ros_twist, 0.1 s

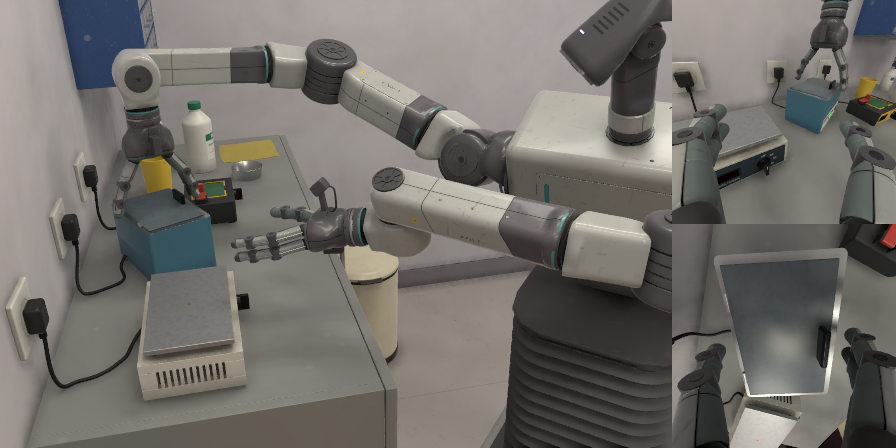R 462 -757 137, 0 0 -100, -94 33 0, 126, tips 0 -75 146, 12 74 147, -12 74 147. L 496 -473 155, 27 -95 -14, -96 -27 0, 125, tips 0 72 146, 12 -70 147, -12 -70 147. Camera 1208 161 609, -75 -51 -43, -55 83 -4

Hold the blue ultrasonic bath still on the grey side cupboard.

right_twist: {linear: {x: 0.005, y: 0.002, z: -0.082}, angular: {x: 0.00, y: 0.00, z: 0.00}}
right_gripper: {position: 0.126}
right_thumb: {thumb_x: 0.000, thumb_y: 0.000, thumb_z: 0.000}
right_index: {index_x: 0.000, index_y: 0.000, index_z: 0.000}
right_middle: {middle_x: 0.000, middle_y: 0.000, middle_z: 0.000}
left_twist: {linear: {x: 0.000, y: 0.000, z: 0.000}, angular: {x: 0.00, y: 0.00, z: 0.00}}
left_gripper: {position: 0.125}
left_thumb: {thumb_x: 0.000, thumb_y: 0.000, thumb_z: 0.000}
left_index: {index_x: 0.000, index_y: 0.000, index_z: 0.000}
left_middle: {middle_x: 0.000, middle_y: 0.000, middle_z: 0.000}
